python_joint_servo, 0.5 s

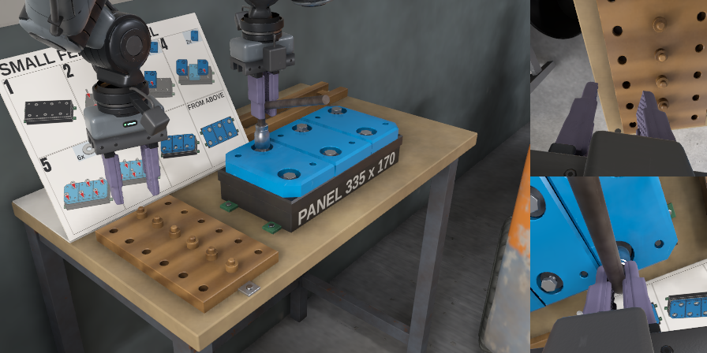R joints -7 6 -57 94 13 -85 -121, 219 36 140, -2 1 -100, 25 97 0, 13. L joints -20 48 -25 105 -48 -50 66, 205 316 112, 0 0 -100, -34 -94 0, 40. Torso joints 727. Base. Camera -400 700 511, 60 -64 -48, -74 -68 -1
right.servo_j([-0.114, 0.112, -1.003, 1.644, 0.234, -1.487, -2.119])
right.gripper.move(0.013)
left.servo_j([-0.357, 0.830, -0.441, 1.830, -0.836, -0.877, 1.157])
left.gripper.move(0.040)
torso.move(0.727)
base.move(0.000, 0.000, 0.000)

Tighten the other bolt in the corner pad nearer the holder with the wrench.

right.servo_j([-0.108, 0.116, -1.020, 1.634, 0.240, -1.475, -2.106])
right.gripper.move(0.000)
left.servo_j([-0.357, 0.830, -0.441, 1.829, -0.836, -0.876, 1.157])
